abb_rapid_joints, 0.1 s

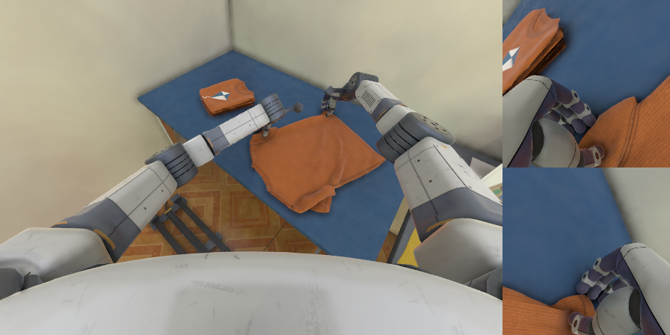R joints 72 24 -70 23 82 -44 -16, 785 -350 16, -1 0 -100, 99 15 -1, 23, tips 15 28 124, 21 65 126, 4 67 125, -12 65 122, -28 70 110. L joints 58 -2 -65 64 16 -84 71, 654 -50 19, 0 -1 -100, -97 -25 0, 23, tips 15 -28 125, 21 -65 125, 4 -65 125, -12 -67 121, -28 -68 109. Torso joints 645. Base. Head 0 57. Camera 118 0 563, 54 0 -84, 0 -100 0
T_ROB_R: MoveAbsJ [72.0,24.3,-70.1,22.9,82.2,-44.1,-16.3], vmax, fine, tool0;
T_ROB_R: g_MoveTo 22.8;
T_ROB_R: Set_thumb [14.9,28.4,124.2];
T_ROB_R: Set_index [20.7,65.4,125.5];
T_ROB_R: Set_middle [4.1,67.0,125.2];
T_ROB_R: Set_ring [-12.5,65.4,121.9];
T_ROB_R: Set_little [-27.7,69.7,109.6];
T_ROB_L: MoveAbsJ [58.0,-1.5,-65.1,64.4,15.5,-83.6,71.3], vmax, fine, tool0;
T_ROB_L: g_MoveTo 22.5;
T_ROB_L: Set_thumb [14.8,-27.9,124.9];
T_ROB_L: Set_index [20.7,-65.5,125.4];
T_ROB_L: Set_middle [4.2,-65.4,125.1];
T_ROB_L: Set_ring [-12.5,-67.4,121.2];
T_ROB_L: Set_little [-27.9,-68.4,109.3];
Set_torso [644.9];
Set_base [0.0,0.0,0.0];
Set_head [0.1,57.2];

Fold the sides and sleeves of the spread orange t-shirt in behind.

T_ROB_R: MoveAbsJ [71.7,24.4,-70.0,23.0,82.2,-43.8,-16.4], vmax, fine, tool0;
T_ROB_R: g_MoveTo 14.7;
T_ROB_R: Set_thumb [14.9,32.4,124.2];
T_ROB_R: Set_index [20.7,59.4,125.5];
T_ROB_R: Set_middle [4.1,62.0,125.2];
T_ROB_R: Set_ring [-12.5,59.4,122.0];
T_ROB_R: Set_little [-27.7,65.6,109.6];
T_ROB_L: MoveAbsJ [57.6,-1.5,-65.4,64.6,15.2,-83.6,71.6], vmax, fine, tool0;
T_ROB_L: g_MoveTo 12.6;
T_ROB_L: Set_thumb [14.8,-33.5,124.0];
T_ROB_L: Set_index [20.7,-60.5,125.3];
T_ROB_L: Set_middle [4.2,-60.4,125.1];
T_ROB_L: Set_ring [-12.5,-63.4,121.3];
T_ROB_L: Set_little [-27.9,-63.4,109.3];
